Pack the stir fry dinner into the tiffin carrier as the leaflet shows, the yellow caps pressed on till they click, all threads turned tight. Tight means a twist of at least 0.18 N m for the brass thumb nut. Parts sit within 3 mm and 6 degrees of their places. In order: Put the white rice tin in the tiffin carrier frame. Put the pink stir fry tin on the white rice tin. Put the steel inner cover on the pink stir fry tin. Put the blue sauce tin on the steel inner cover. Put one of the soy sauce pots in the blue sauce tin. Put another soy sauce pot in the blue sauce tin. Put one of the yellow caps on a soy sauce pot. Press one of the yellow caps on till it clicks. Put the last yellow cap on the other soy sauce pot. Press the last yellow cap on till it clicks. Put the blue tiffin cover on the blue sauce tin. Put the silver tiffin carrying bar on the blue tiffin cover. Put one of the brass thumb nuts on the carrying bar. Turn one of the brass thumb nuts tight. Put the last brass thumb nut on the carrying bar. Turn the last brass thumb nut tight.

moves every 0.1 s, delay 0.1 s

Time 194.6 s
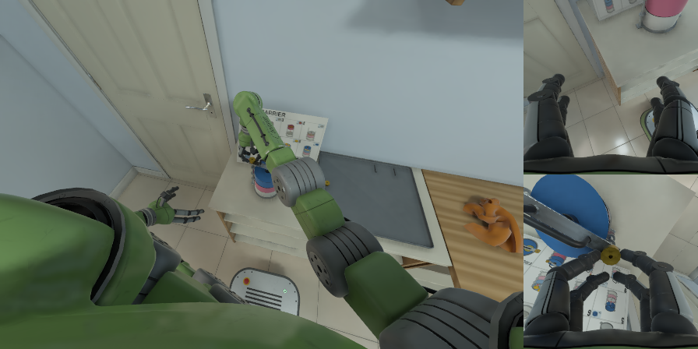C556 R489645373500600500406500467027t518479646i518521647m482512644r482489644e521585302 L426660324539568562577512438126t518574647i518426647m482426647r482574647e468619246

R494499493500443500500t500497500i500504500m500504501r500496501
R495500491500442500500t500499500i500503499m500505500r500495500
R497499490500442500500t500499500m500507501r500492501
R499499490500443500500m500507501r500492501
R501499490500443500500t500502500i500497500m500500501r500500501
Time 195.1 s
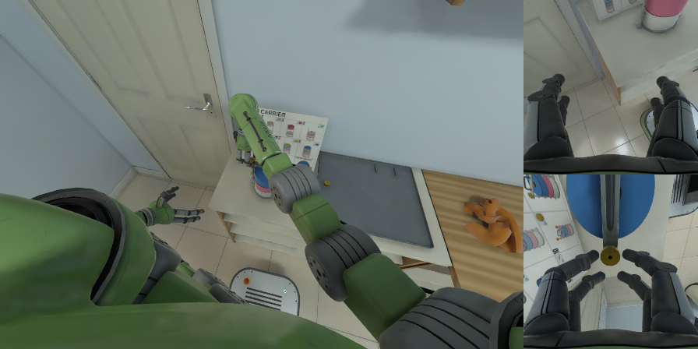C556 R487645369500600500474500403033t518476646i518525646m482519645r482482645e520590300 L426660324539568562577512438126t518574647i518426647m482426647r482574647e468619246

R503499490500442501500t500504500i500496500m500497501r500503501
R504499491500447501500m500497501r500503501
R504500494500467500500t500504500i500496500
R501500498500493499500t500501500i500499500m500498500r500502500
R499499502500522500500t500504498i500494498m500493497r500507497e498496504
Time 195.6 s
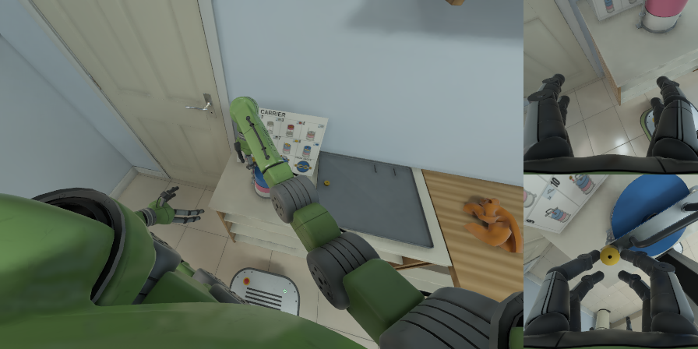C556 R488645366499600500562500421026t518479647i518521646m482519647r482481647e521596297 L426660324539568562577512438126t518574647i518426647m482426647r482574647e468619246

R498499505500546500500t500507497i500489496m500489495r500512495
R499499507500556500500t500508497i500488496m500489496r500511496
R500499507500557500500t500509498
R502499507500557500500r500504499
R504499507500558500500i500488497
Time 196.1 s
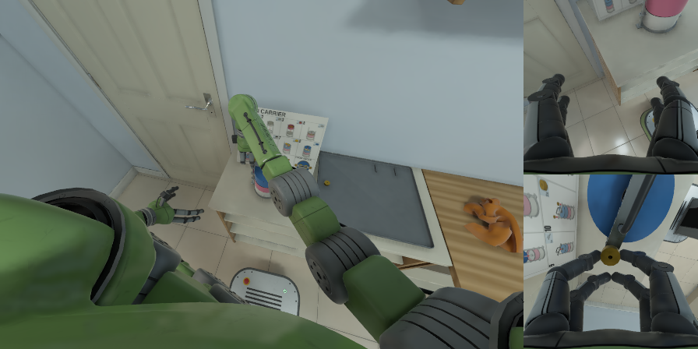C556 R487645369500600500479500402023t518481646i518519646m482507642r482493642e520588300 L426659324539568562577512438126t518574647i518426647m482426647r482574647e468619246

R506499506500558500500e502489505
R507499504501557500500t500507498i500489497m500499500r500501500e503494505
R508499503501557500500t500505498i500491497m500501501r500499501
R509499502500554500500t500504499i500494498r500498501
R506500500500534500500t500502500i500498500r500500499
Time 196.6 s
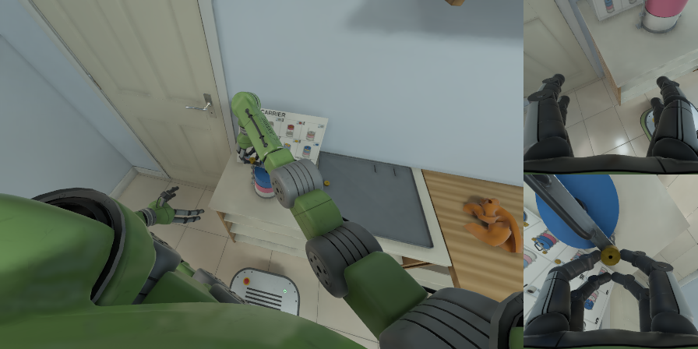C556 R490645373500600500404500472023t518481646i518520646m482508643r482493643e521584302 L426660324539568562577512438126t518574647i518426647m482426647r482574647e468619246

R502500499500508500500t500499500i500501500m500500499
R497499498500477500500m500501500r500500499
R494499496500454500500t500498500i500501500m500502500r500498501
R493499494500444501500t500497500i500502500m500503500r500497501
R494499493500442501500t500495500i500505500m500508501r500492502
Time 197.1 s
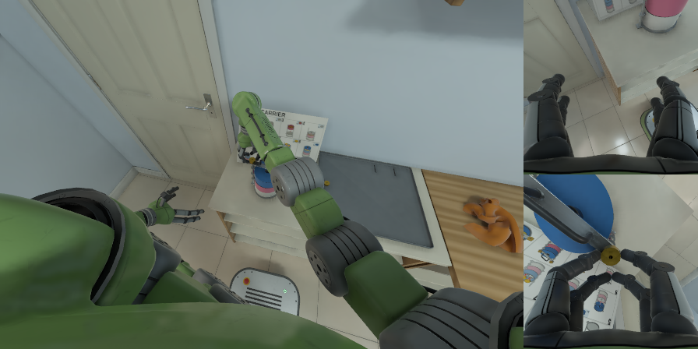C556 R489645372500600499415500448027t518479647i518522647m482509643r482492643e521586301 L426660324539568562577512438126t518574647i518426647m482426647r482574647e468619246

R496499491501443500500i500503500m500511502r500488502
R497499490501443500500t500499500i500501500m500511503r500488503
R498499490500443500500m500508502r500491502
R501500490500442500500t500503500i500497500m500500502r500500502
R503500490500443500500t500505500i500495500m500497501e502517494
